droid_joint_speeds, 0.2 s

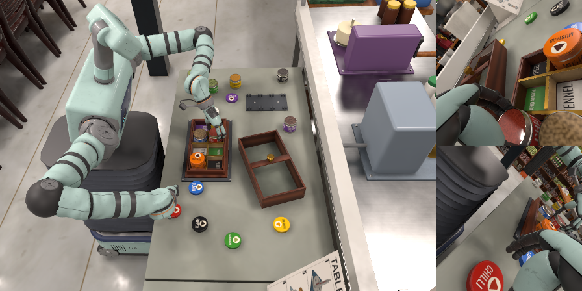R joints 68 123 -77 130 160 -57 -74, 333 -345 845, 0 0 -100, 9 100 0, 73, tips 13 -3 104, 20 82 106, 5 82 105. L joints 98 44 -74 119 80 -78 80, 467 -40 863, 0 0 -100, -71 70 0, 44, tips 13 -11 105, 20 -67 105, 5 -67 105. Torso joints 136. Base. Camera 565 -943 1873, -6 64 -77, 100 4 -5

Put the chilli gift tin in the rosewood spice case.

[0.00, 0.00, 0.00, 0.00, 0.00, 0.00, 0.00, 0.10, 0.000, 0.000, 0.000, 0.000, 0.000, 0.000, 0.000, 0.000, 0.000, -0.07, -0.02, -0.03, -0.01, -0.09, 0.03, -0.01, 0.64, 0.000, 0.000, 0.000, 0.000, 0.000, 0.000, 0.000, 0.000, 0.000, 0.000, 0.000, 0.000, 0.00]
